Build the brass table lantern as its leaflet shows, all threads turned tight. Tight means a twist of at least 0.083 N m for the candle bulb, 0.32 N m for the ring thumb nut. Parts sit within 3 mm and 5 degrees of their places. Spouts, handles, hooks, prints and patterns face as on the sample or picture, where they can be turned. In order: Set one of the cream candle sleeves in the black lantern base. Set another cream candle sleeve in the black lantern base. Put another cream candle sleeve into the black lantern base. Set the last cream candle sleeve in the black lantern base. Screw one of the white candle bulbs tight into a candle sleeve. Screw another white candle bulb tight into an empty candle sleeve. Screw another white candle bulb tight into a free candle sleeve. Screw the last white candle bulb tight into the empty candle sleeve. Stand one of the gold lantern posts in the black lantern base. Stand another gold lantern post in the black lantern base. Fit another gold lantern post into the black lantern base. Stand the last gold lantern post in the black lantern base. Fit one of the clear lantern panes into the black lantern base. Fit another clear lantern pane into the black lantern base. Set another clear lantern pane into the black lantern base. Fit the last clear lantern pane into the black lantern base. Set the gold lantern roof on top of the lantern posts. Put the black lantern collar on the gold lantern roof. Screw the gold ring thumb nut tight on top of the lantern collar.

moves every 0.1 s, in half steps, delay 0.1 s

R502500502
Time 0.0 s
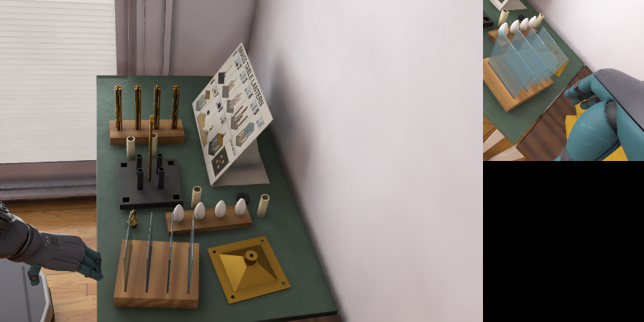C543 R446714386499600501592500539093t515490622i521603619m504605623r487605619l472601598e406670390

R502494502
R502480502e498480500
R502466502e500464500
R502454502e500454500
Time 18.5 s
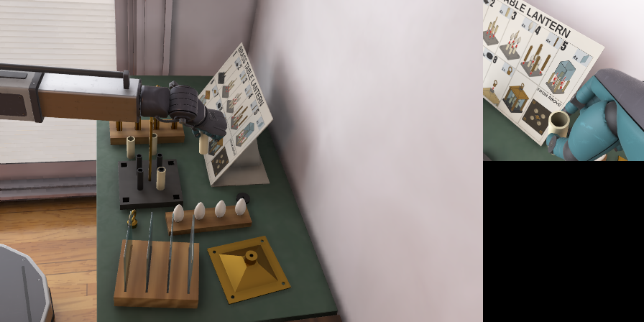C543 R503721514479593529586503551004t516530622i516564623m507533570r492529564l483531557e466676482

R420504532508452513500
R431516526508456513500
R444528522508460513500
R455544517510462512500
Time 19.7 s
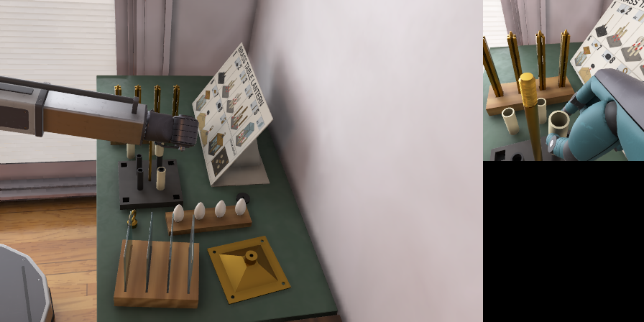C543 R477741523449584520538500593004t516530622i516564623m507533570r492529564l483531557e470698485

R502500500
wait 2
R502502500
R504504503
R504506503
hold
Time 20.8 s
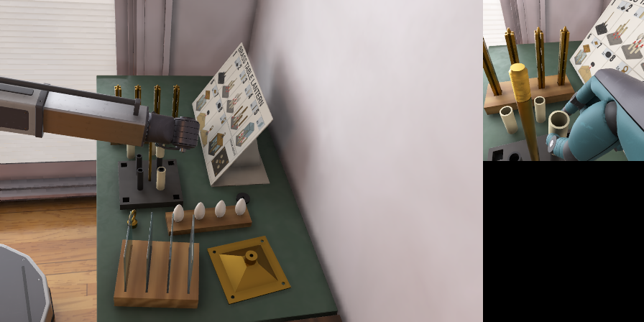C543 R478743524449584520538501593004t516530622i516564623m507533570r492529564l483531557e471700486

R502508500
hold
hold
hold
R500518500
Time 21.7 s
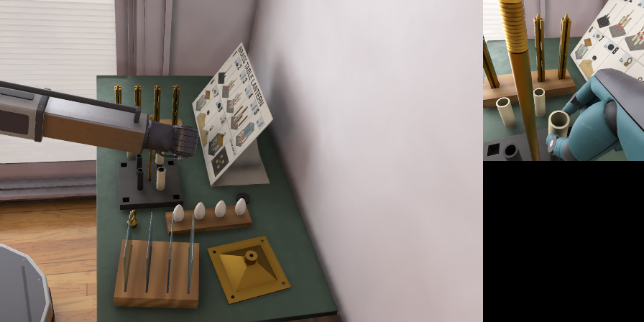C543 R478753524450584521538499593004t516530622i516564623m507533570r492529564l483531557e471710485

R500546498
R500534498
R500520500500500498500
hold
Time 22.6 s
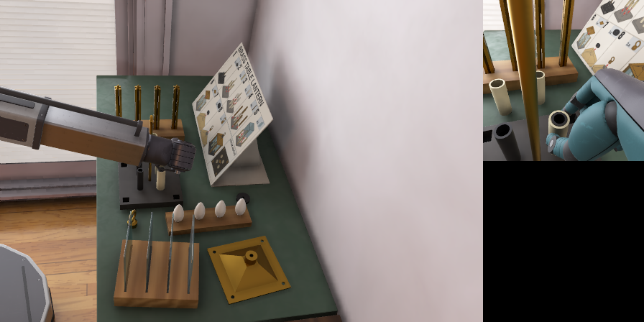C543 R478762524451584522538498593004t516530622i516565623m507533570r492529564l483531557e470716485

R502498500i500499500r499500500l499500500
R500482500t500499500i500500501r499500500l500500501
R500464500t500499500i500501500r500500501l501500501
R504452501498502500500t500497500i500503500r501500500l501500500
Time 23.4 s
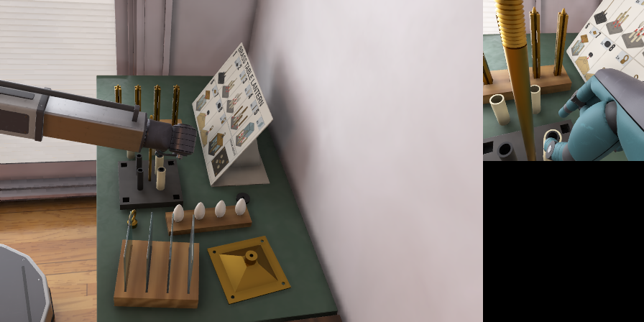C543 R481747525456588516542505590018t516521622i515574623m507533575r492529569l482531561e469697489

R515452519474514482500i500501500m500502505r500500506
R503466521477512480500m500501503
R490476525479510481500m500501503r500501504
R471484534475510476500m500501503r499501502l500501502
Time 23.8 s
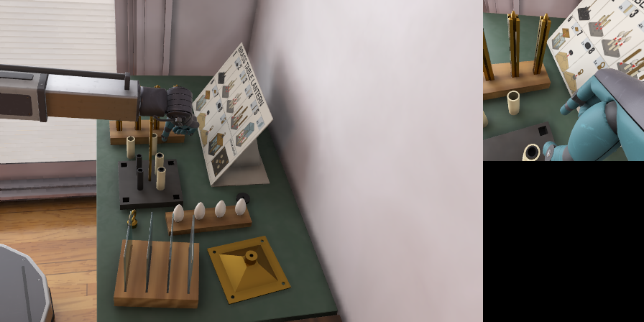C543 R484738528470595503553514583022t515519622i515576623m507535583r492530575l482531567e461685500

R453490543470510469500m499501503r499501502l500501502
R434498550467512465500m499501503l500501502
R423506555465512462500
R421518551468514461500m500500501l500500501
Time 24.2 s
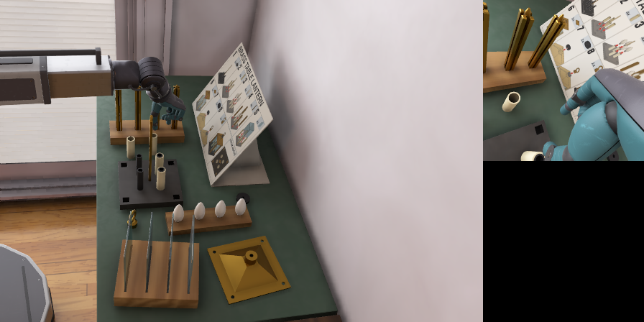C543 R473736538493598481564519574022t515519622i515576623m506536586r491531578l482532569e434682519

R425528541470518459500
R435540528476522462500
R446548520481522465500l501500501
R455562513485520467500
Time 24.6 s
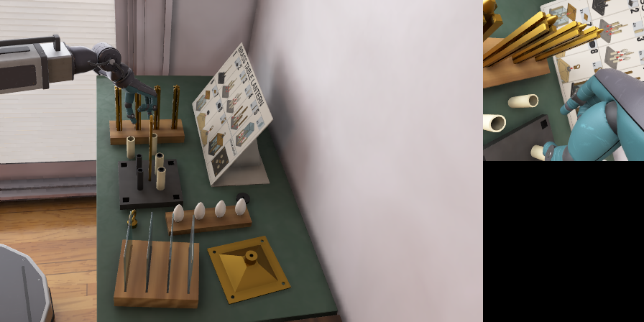C543 R458743545516590460579512560022t515519622i515576623m506536587r491531578l481532570e406692533

R464572509488518470500
R479564503493512481500
R492548499
R500526498500502500500
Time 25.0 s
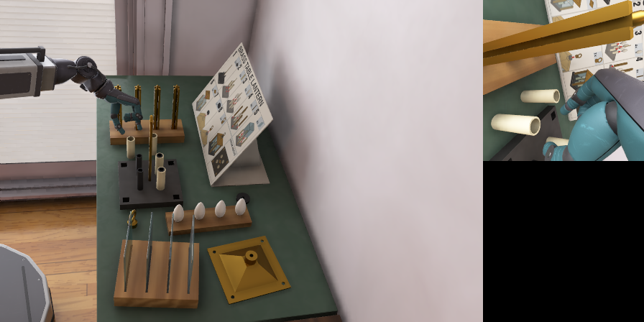C543 R451757547528583451587501550022t515519622i515576623m506536587r491531578l482532570e397707539

hold
hold
hold
hold
hold
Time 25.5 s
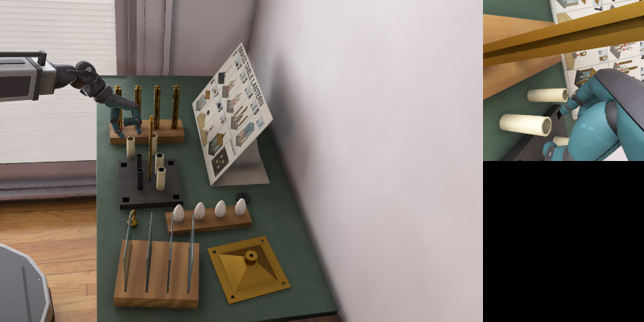C543 R451759547527583451587501550022t515519622i515576623m506536587r491531578l482532570e397708539

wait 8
R502512498t500501500i500494500
R503524496t500504500i501488499
R505532497t500505500i501488499
R504534499i500493499
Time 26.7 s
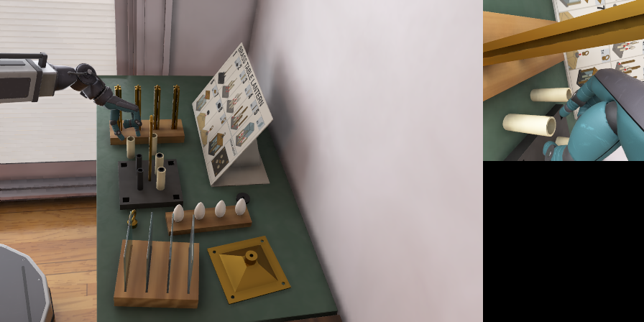C543 R451762546527583451587501550016t515521622i516567623m506536587r491531578l482532570e397712539

R502526498t500504500i500498500
R502516500t500504500
R502508500t500504500
R500504498t499505500i500497500
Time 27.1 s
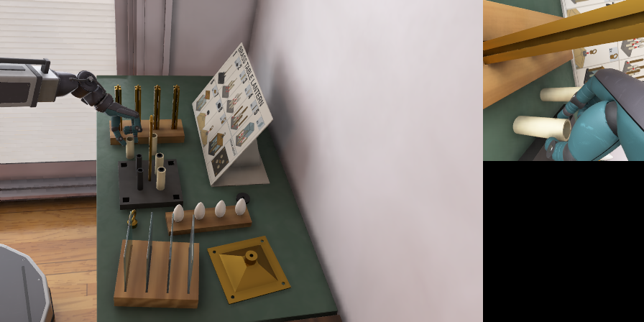C543 R452767547527583451587501550010t515525622i516564623m506536587r491531578l482532570e397715539

Rt500501500i500499500
R502500498t501505499i501495499m500500499r500500499
Rt501509497i501490498m500498496r501499496l501500497
Rt502513496i502487497l502499496
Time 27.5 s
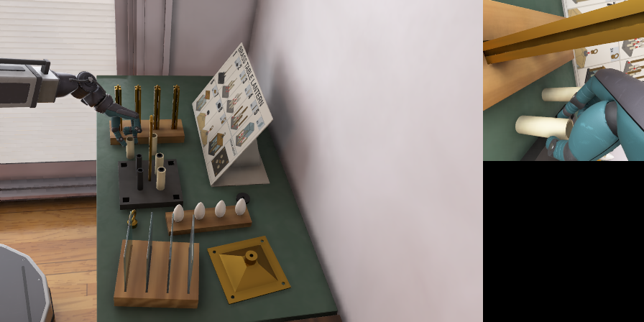C543 R451767546527583451587501550008t515527622i516563622m506536586r491531578l482532570e397715539

R502498498m500498496r500499496
R503478496i502487497m501498496r500499496l501499496
R505454493502504498500t501513497m501498496r500499496l501499496
R513430480502510498500m500499496r500499496l501499496
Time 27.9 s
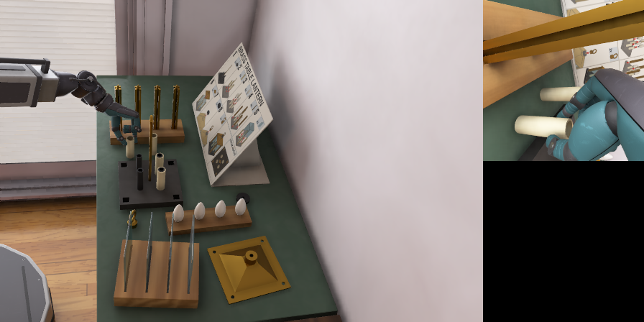C543 R452764546527583451587501549005t516528622i516562622m507533581r492530573l483531564e397711538

R522412463503518496500t501513496m500499496r500499496l501500496
R529404446503526496500i501489498m500499496r500499496
R534406436502530498500m500499496r500499496l500500498
R535426432500532502500t501514496m500499496r500499496l500500498
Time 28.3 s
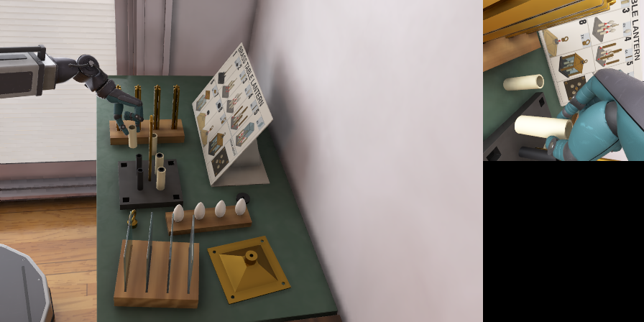C543 R456745537521584449594498535005t515527622i516561622m507532576r492528569l484530559e402695533

R534452434495530503500
R529482444495524503500m500500497r500500497l500501499
R522506459496518501500
R514524476
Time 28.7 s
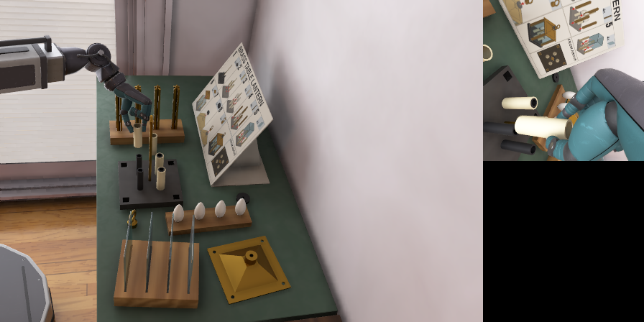C543 R462736524508583446599500516005t515527622i516561622m507531572r492528566l483531557e410690530

R506528489498504500500m500501498r500501498
R503518496
hold
hold
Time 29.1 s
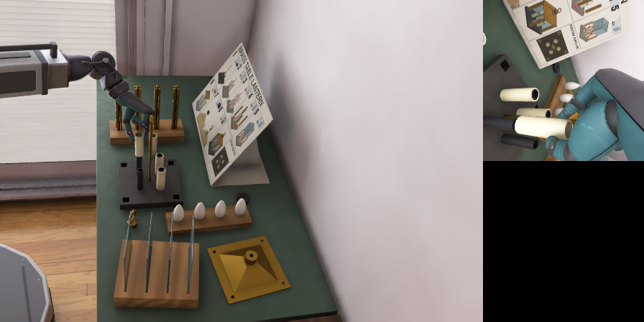C543 R463741521507583444599500512005t515527622i516561622m507532570r492529565l483531557e411694530

hold
R502502498
R500504498
R500506498
R500506500
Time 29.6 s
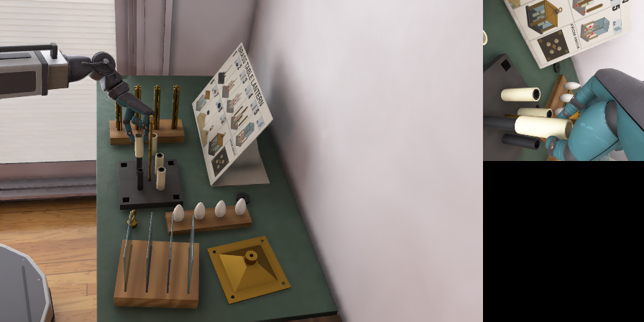C543 R462741521507583444599500512005t515527622i516561622m507532570r492529565l483531557e411694529

R500506500
R502506498
R502508498
R502508500
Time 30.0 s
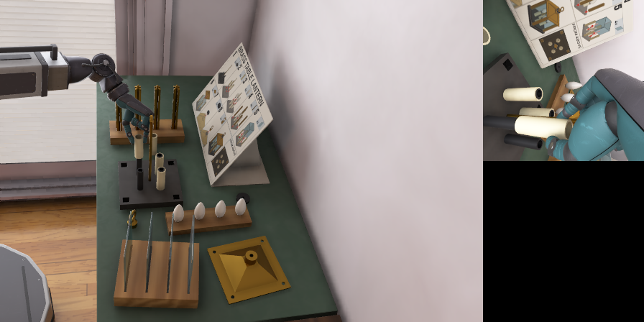C543 R462743521507583444599500512005t515527622i516561622m507532570r492529565l483531557e411695529

R502506500
R502504498
hold
hold
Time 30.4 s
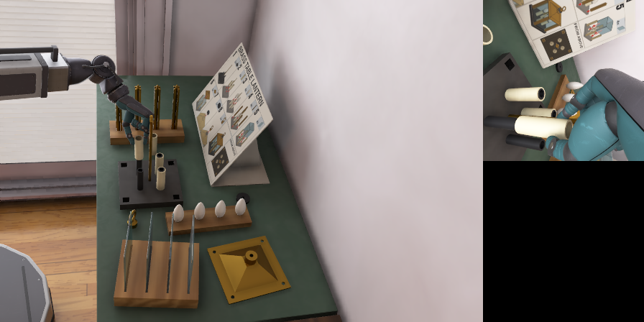C543 R462744521507583444599500513005t515527622i516561622m507532570r492529565l483531557e411696530

hold
R502518500
R502538500
R502548500500500502500
R500554500
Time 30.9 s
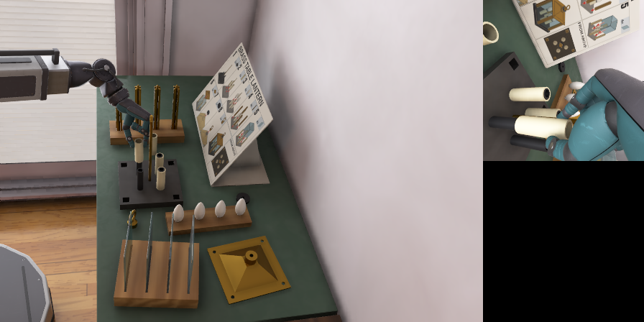C543 R462749521507583444599501512005t515527622i516561622m507532570r492529565l483531557e411702530

R502552500
R502546500
R502534500502500502500
R502520500
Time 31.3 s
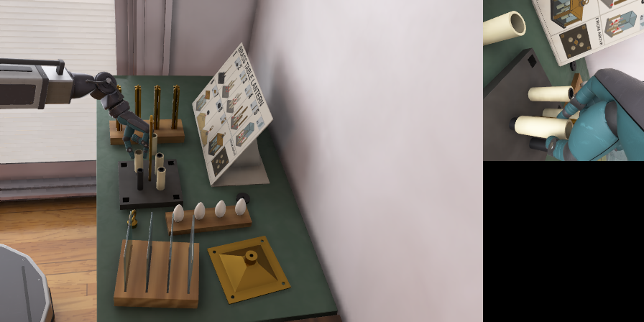C543 R462760522506582444599501513005t515527622i516561622m507532570r492529565l483531557e412710530

hold
R500502498
hold
hold
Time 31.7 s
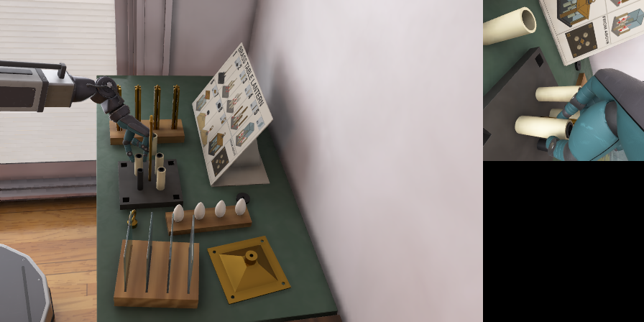C543 R462762521506583444599502513005t515527622i516561622m507532570r492529565l483531557e412711530

Rt502511497i501492498
R502502500t500504499i500497499
Rt500499500i500501500r500499500
R502498498r500499500
R502482498t500499500i500501500r500500499
R502464500i500501500r500501500
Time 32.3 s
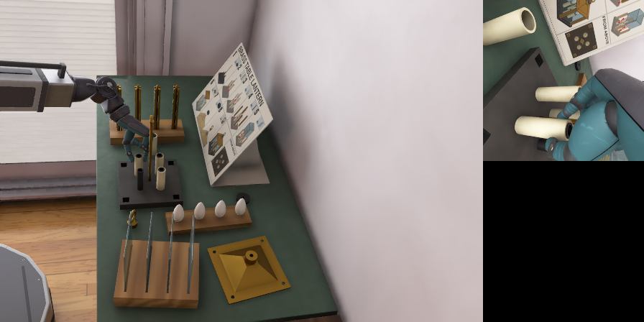C543 R462760522505583444599502513008t515525622i516563622m507532570r492528565l483531557e412709530

R502456502502500500500t500497500i499503501
R503454505506500501500t500494500i499508501m500500504r500500503l500500503
R507450517516500502500t500492500i499511501m500501507r499500503l500500504
R511448534528500502500t500495499i500509500m500502512r499502509l500500509
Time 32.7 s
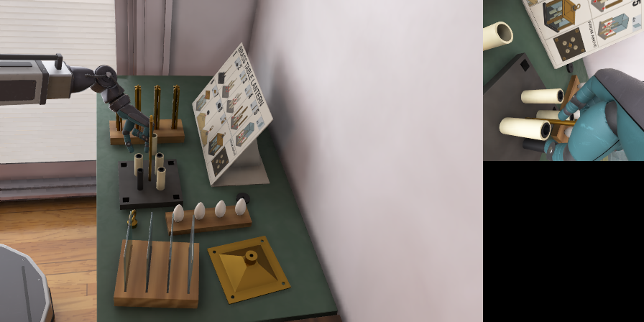C543 R463750524505586450599502513017t515519622i515570623m507533574r492529568l483531559e412699529

R512456542536498503500t500499500m500502507l500500505
R513470545540498506500t500501500i500502500m500502505r500502506l500500506
R517484547545500507500t500502500m500501503r500501503l500500504
R519494549550500506500m499501503r500501503l500501505
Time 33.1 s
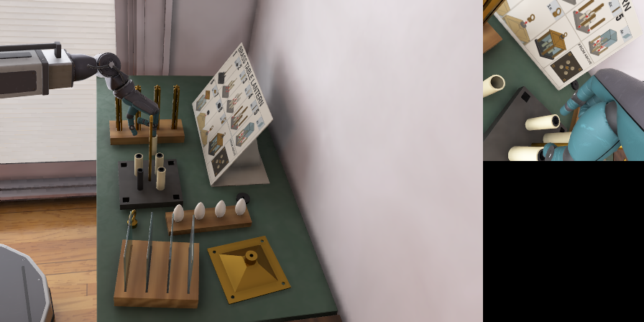C543 R465743535501597478599502514022t515518622i515575623m507535582r492531576l483531567e416690527

R519504549552498506500m499501503
R517512547552498506500m500501503
R512520540548502505500
R509528532540502504500m500500502l500501501
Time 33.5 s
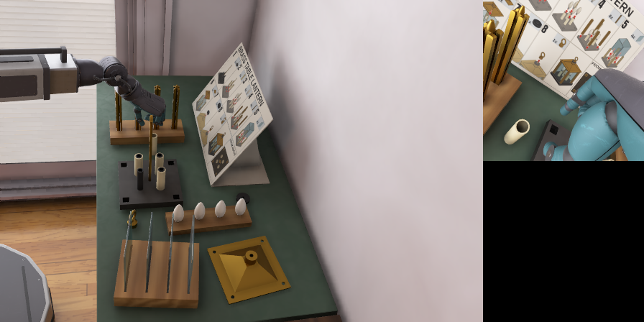C543 R468745547497599514599501514022t515519622i515575623m507536586r492532578l482532570e420693521

R504544525532502505500m500500501
R503556519526502504500
R502554510516502502500
R502542502
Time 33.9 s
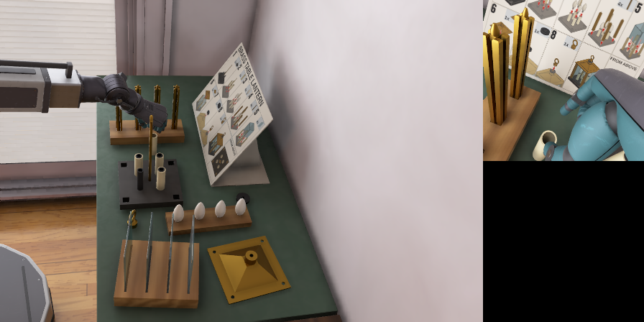C543 R469755552495594533599500513021t515519622i515575623m506536587r492532578l482532570e422704519

R500524500502500500500
hold
hold
hold
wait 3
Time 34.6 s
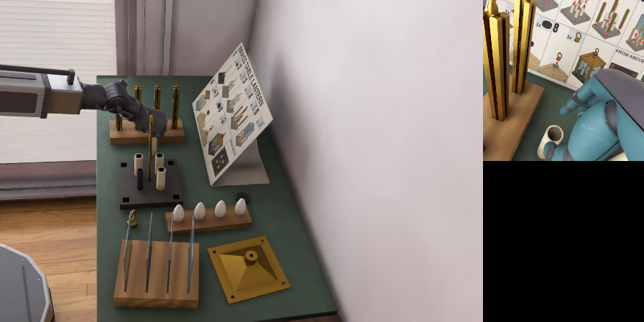C543 R469758552495594534599500513021t515519622i515575623m507536587r492532578l482532570e422706519

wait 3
R502514498t500501500i500494500
R502528498t500504500i500488499
R502534500t500505500
R502534500i501493499
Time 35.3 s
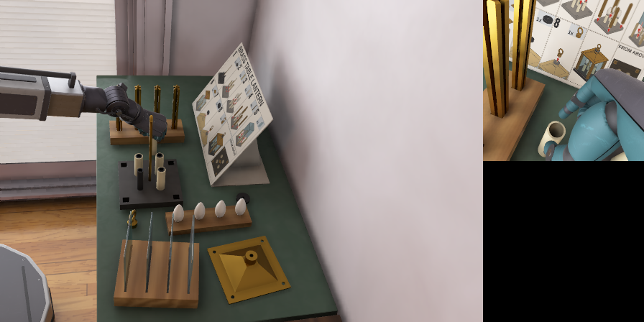C543 R469763552495594534599500513013t515522622i515565623m506536587r492532578l482532570e422711519

R502526498t500504500
R502516498t500504500i500499500
R500508500t500505500i499503501
R500504500t500502499i500502500
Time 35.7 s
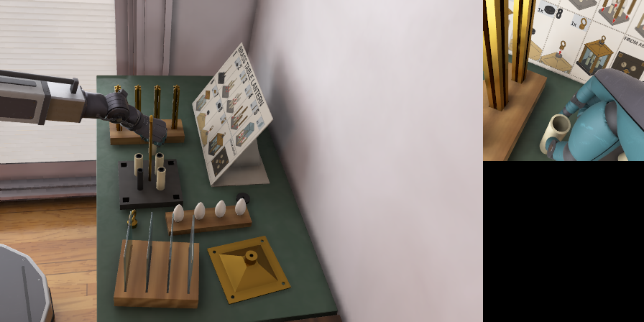C543 R469767552495594534599500513009t515526622i515565623m507536587r492532578l482532570e422714519

Rt501505498i501495499m500499498r500499497l500500498
Rt501508497i502489497m500498496r500499496l501499496
Rt501508498m500498496r500499496
Rt500509498i501491498m500498496r500499496l502499496
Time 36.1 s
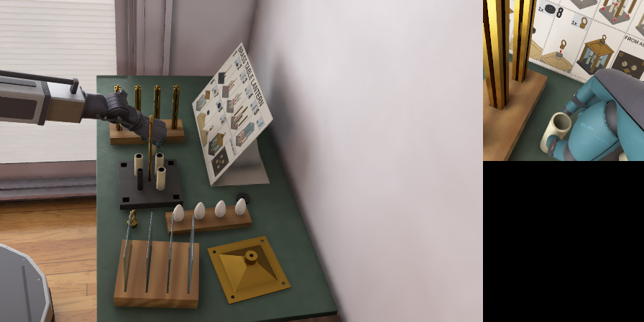C543 R469768552495594534599500513006t515527621i516563622m507534583r492531575l483532567e422714519

R502496498t501509498m500498496r500499496l501500496
R504482499m500499496r500499496l501500496
R506464499m500499496r500499496l501499496
R519446493500502502500i501491498m500499496r500499496l501500496
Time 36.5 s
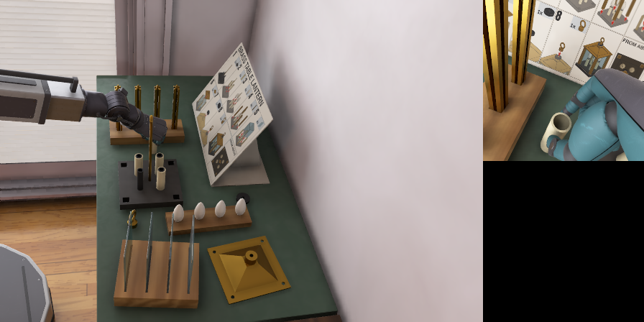C543 R470763552495594534599500513005t515528621i516563622m507533579r492530571l484531562e423711519

R536432487499502504500m500499496r500499496l500500497
R553420484499502504500m500499496r500499496l500500498
R562414479499502504500t501510498m500499496r500500496l500500498
R559420469
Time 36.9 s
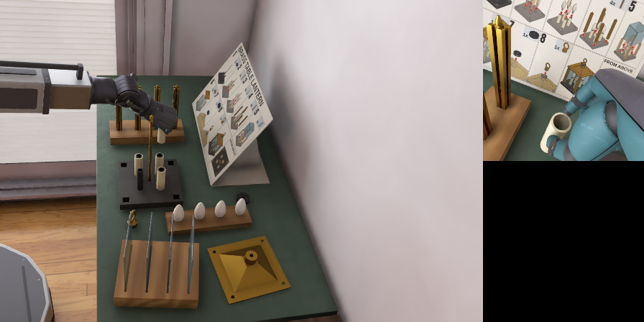C543 R480746549493594533599503512005t515528622i516563622m507532574r492529567l483531558e433696517

R553430456500496502500i502490498m500500497r500500497
R542444440500492502500
R532456424500488500500
R520468408500482498500m500501498r500500498
